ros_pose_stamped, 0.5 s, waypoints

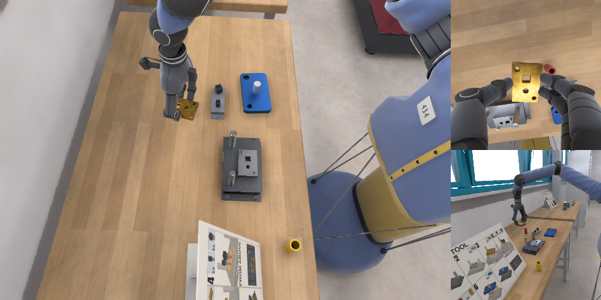R 775 -179 143, 1 -1 -100, -36 -93 0, 50, tips 0 -36 176, 15 36 178, -15 36 178. Base. Camera 728 304 801, -8 -45 -89, -99 11 4
pose: {position: {x: 0.7747, y: -0.1793, z: 0.1435}, orientation: {x: 0.983, y: -0.184, z: 0.004, w: 0.002}}
gripper: {position: 0.0496}
thumb: {thumb_x: 0.0000, thumb_y: -0.0361, thumb_z: 0.1759}
index: {index_x: 0.0152, index_y: 0.0360, index_z: 0.1777}
middle: {middle_x: -0.0152, middle_y: 0.0360, middle_z: 0.1778}
base: {forward: 0.0000, left: 0.0000, turn_left: 0.000}

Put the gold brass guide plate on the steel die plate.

pose: {position: {x: 0.6836, y: -0.1052, z: 0.1601}, orientation: {x: 0.858, y: -0.513, z: -0.005, w: 0.001}}
gripper: {position: 0.0347}
thumb: {thumb_x: 0.0000, thumb_y: -0.0083, thumb_z: 0.1670}
index: {index_x: 0.0152, index_y: 0.0132, index_z: 0.1717}
middle: {middle_x: -0.0152, middle_y: 0.0132, middle_z: 0.1718}
